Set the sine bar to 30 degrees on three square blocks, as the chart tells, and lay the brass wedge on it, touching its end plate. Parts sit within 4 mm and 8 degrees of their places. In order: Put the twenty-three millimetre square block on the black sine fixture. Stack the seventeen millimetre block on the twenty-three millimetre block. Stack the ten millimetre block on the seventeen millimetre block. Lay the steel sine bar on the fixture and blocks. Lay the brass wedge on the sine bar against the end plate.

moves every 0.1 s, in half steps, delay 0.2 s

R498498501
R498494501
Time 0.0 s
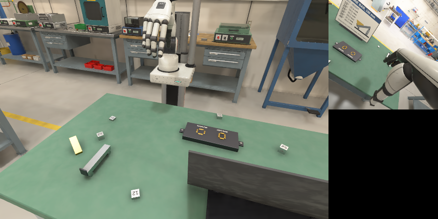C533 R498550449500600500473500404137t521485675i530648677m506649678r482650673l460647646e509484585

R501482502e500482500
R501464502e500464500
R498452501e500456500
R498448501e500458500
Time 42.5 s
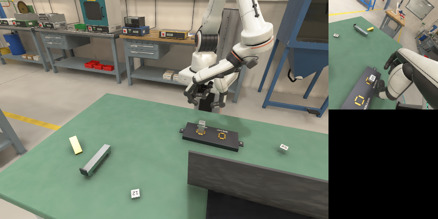C533 R539592394501600492405503530028t523532654i523600656m508562606r486557594l469555584e565471480

Rt501474521i501531521m498517548
Rt500460518i506540516m499560566
Rt498463508i507528506m501575550
Ri509515499m502562522
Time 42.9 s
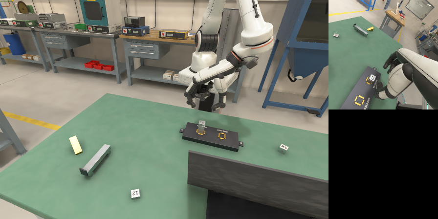C533 R539593394501600492405503530047t524522668i523616672m507563628r486557594l469555584e565471480

Rt498491498i506506499m502535503
Rm501516500
hold
hold
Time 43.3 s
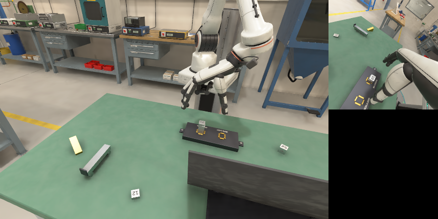C533 R539593394501600492405503530137t522486676i533647677m508641678r486557594l469555584e565471480

R478498493t500508501i500494501m500497499
R455498485498500501500t500513501i500488501m500491500
R432500477496500501500t500516501i500486501m500488500
R417500473494500502500t500513500i500488500m500487500
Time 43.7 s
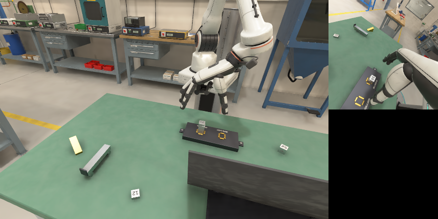C533 R538593394500600492405503530137t522486676i534647677m509648678r486557594l469555584e564471480

R409500468495502503500t500513500i500489500m500488500
R408502467495502503500t500514500i500489500m500488500
R408504467493502505500t500516500i500488500m500488500
R405504466493500505500t500513500i500489500m500488500
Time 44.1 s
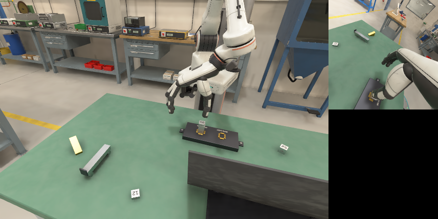C533 R521593387500599490405503531105t522505676i534630678m509633678r486557594l469555584e559473476

R408504467493500505500t500510500i500489500m500488500
R407504468493502505500t500509500i500488500m500488500
R407506468493502505500t500508500i500488500m500488500
R408506467492500506500t500508500i500489500m500488500
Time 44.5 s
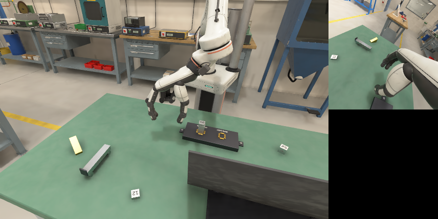C533 R500595379498599487405503531074t522522676i534615678m509618678r486557594l469555584e552477469

R408506467492502506500t500501500i500494500m500495500
R407504468493502505500t500502500i500497500m500495500
R408504467493502505500t500499500i500499500m500499500
R408506467492502506500t500504499i500497499m500497499r500500498l501500499
